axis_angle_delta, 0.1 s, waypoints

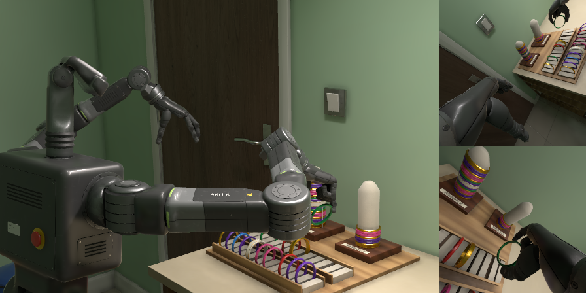R 556 -372 166, -1 -19 -98, 95 -32 5, 42, tips 16 8 124, 15 86 125, 7 45 62, -10 42 57, -22 41 51. L 565 154 295, 0 0 -100, -73 68 0, 96, tips 15 12 123, 21 -106 124, 4 -106 125, -13 -107 122, -28 -104 102. Base. Camera -743 -1186 691, 73 65 -22, 66 -75 -3

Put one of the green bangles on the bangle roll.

right position: 4.3 -1.4 5.3; rotation: 0.90 -0.37 -0.24 18.3; gripper: 2.7; thumb: 0.0 1.2 -0.1; index: 0.0 -1.2 -0.1; middle: 0.0 0.0 0.0; ring: 0.0 0.0 0.0; little: 0.0 0.0 0.0
left position: 0.0 -0.1 0.0; rotation: 0.35 0.51 0.79 0.8
base: 0.0 0.0 0.0
